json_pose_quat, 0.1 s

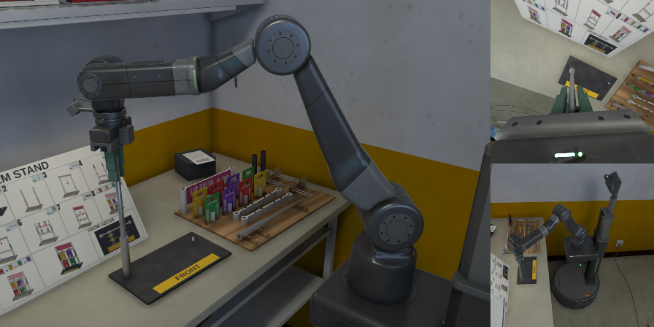R 580 309 286, 0 0 -100, 45 -89 0, 20. Base. Camera -225 885 708, 56 -73 -38, -79 -61 1
{"arm": {"position": [0.580, 0.309, 0.286], "rotation": [0.001, 0.973, 0.229, -0.002], "gripper": 0.020}, "base": [0.000, 0.000, 0.000]}

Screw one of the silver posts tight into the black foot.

{"arm": {"position": [0.579, 0.309, 0.286], "rotation": [0.000, 0.974, 0.226, 0.001], "gripper": 0.000}}
